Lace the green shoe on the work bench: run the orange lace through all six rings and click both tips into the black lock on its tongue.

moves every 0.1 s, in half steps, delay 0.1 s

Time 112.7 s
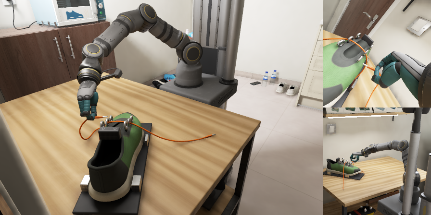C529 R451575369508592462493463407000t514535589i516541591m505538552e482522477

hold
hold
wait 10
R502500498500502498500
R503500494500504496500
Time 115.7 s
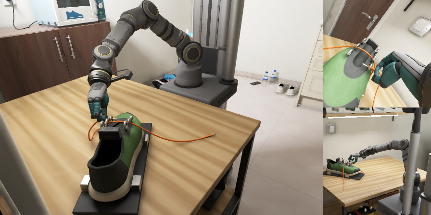C529 R458576367510592462487463408000t514535589i516541591m505538552e484520478

hold
hold
R500500500
hold
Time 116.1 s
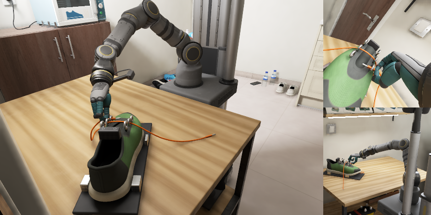C529 R460576368510592462487463408000t514535589i516541591m505538552e484519479

hold
hold
hold
hold
hold
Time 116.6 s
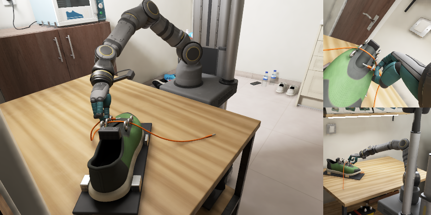C529 R460576368510592462487463408000t513535589i516541591m505538552e484519479

hold
Rt503514491i503487489m500500501
Rt502505496i501497495m500501503
Rt501495500i499508500m500499507
Rt501492501i498511501m500498508
Rt502491502i498511501m500499506
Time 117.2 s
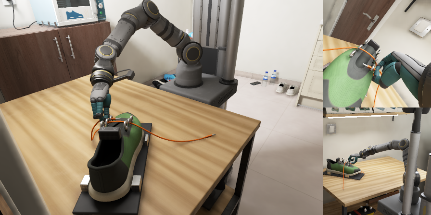C529 R460576368510592462487463408000t513534588i516543590m505538556e484519479

Rt501493502i499507501m500499503
Rt501498501i500502500m500500502
Ri500499500
Rt500501500
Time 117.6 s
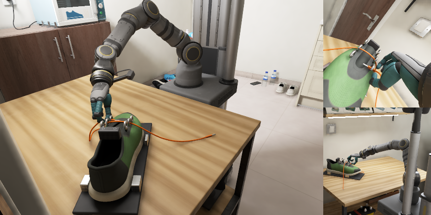C529 R460576368510592462487463408007t515526591i515554592m505536562e484519479

hold
hold
hold
hold
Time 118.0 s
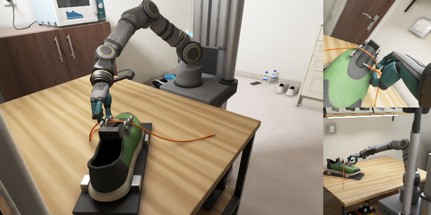C529 R460576368510592462487463408005t515526591i515552591m505536562e484519479

R498492502
R499486506500500502500
R499478508503500506500
R505476510507498509500
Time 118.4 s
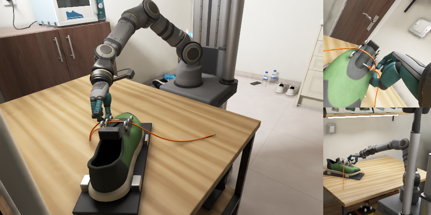C529 R459575368510592462487463408005t515527591i515552591m505536562e485518479

R513478505516496516500
R518484500521496524500
R522486498525494528500
R522488498523496530500
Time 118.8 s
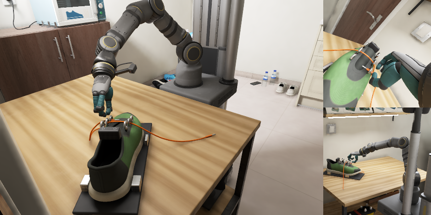C529 R461572369502595469492469405005t515527591i515552591m505536562e491513477

R518490498521496524500
R514492499516498518500
R506494499509498511500
hold
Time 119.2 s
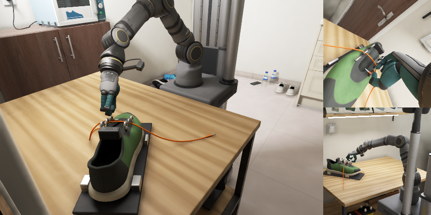C529 R464570369488597481498481402005t515527591i515552591m505536562e500509472

hold
R500500502
hold
hold
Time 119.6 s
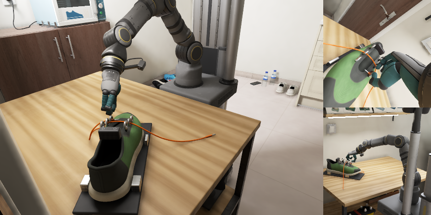C529 R464570369485597483499482402005t515527591i515552591m505536562e501509472

R500502500496498496500
R502506502491494493500
R504512504483490488500
R507514505476488484500
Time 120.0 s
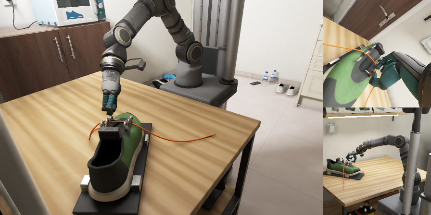C529 R465570369487597480500480402005t515527591i515552591m505536562e500509473

R507514505474488485500
R504514504476490486500
R502516500485492489500
R500516496491496493500
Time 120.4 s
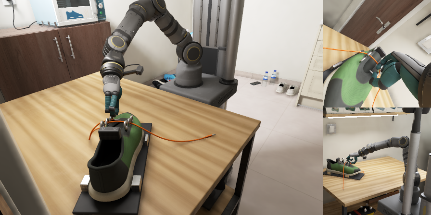C529 R466573369497594466505467406005t515527591i515552591m505536562e490513479

R499516494
R499512494
hold
hold
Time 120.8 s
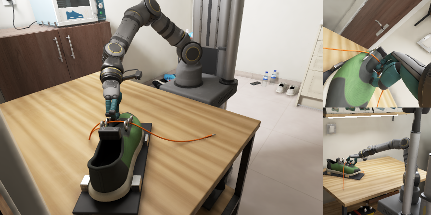C529 R467576368501593463505463407005t515527591i515552591m506536562e486517480

hold
Rt500504500i501495500
hold
Ri501495500
Rt500503500i500495500
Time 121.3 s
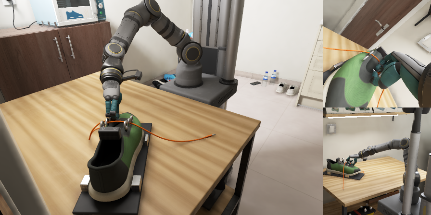C529 R467576368501593463505463407000t515530591i516548592m506536562e486517480

Rt500503500i500495500
Rt499503500i500496500
Rt500504500
Rt500501499i500498499
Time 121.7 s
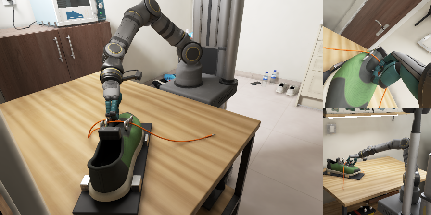C529 R467576368501593463505463407000t515532591i516544592m506536562e486517480

Rt501502497i501496497m500500499
Rt501504496i502494495m500500497
Ri501494496
Rt500505498m500500497
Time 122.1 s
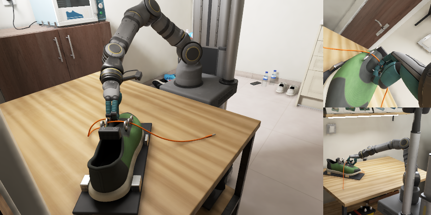C529 R467576368501593463505463407000t515532590i517544591m506536560e486517480

Rm500500497
hold
Rm500500497
hold
R500500500
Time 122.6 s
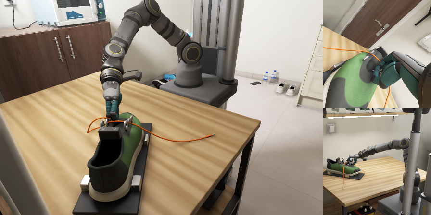C529 R467576368501593463505463407000t515532590i516544592m506537555e486517480

R504500502t501505498m500500498
R506498501
R506498501
R506498499t500502499i500497498
Rt500500499i500499500m500500501
